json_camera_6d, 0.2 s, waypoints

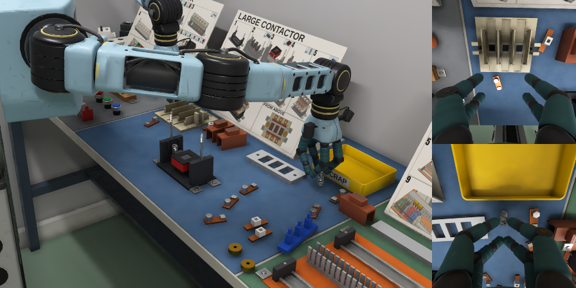R 228 55 1261, -3 89 46, 60 39 -70, 12, tips 19 -15 131, 19 13 131, -19 6 131, -19 -8 131. L -133 -144 1518, -2 89 46, 60 38 -70, 66, tips 19 41 131, 19 -41 131, -19 -41 131, -19 41 131. Base. Camera 681, 3 -88 -47
{"right": {"position": [0.228, 0.055, 1.261], "rotation": [0.799, -0.256, 0.545, 0.601, 0.388, -0.699], "gripper": 0.012, "thumb": [0.019, -0.015, 0.131], "index": [0.019, 0.013, 0.131], "middle": [-0.019, 0.006, 0.131], "ring": [-0.019, -0.008, 0.131]}, "left": {"position": [-0.133, -0.144, 1.518], "rotation": [0.798, -0.264, 0.542, 0.602, 0.383, -0.700], "gripper": 0.066, "thumb": [0.019, 0.041, 0.131], "index": [0.019, -0.041, 0.131], "middle": [-0.019, -0.041, 0.131], "ring": [-0.019, 0.041, 0.131]}, "base": [0.000, 0.000, 0.000]}

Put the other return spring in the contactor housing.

{"right": {"position": [0.228, 0.054, 1.260], "rotation": [0.799, -0.256, 0.545, 0.601, 0.388, -0.699], "gripper": 0.000, "thumb": [0.019, -0.011, 0.130], "index": [0.019, 0.007, 0.130], "middle": [-0.019, 0.001, 0.129], "ring": [-0.019, -0.004, 0.129]}, "left": {"position": [-0.133, -0.144, 1.518], "rotation": [0.798, -0.263, 0.542, 0.602, 0.383, -0.700], "gripper": 0.067, "thumb": [0.019, 0.042, 0.131], "index": [0.019, -0.042, 0.131], "middle": [-0.019, -0.042, 0.131], "ring": [-0.019, 0.042, 0.131]}, "base": [0.000, 0.000, 0.000]}
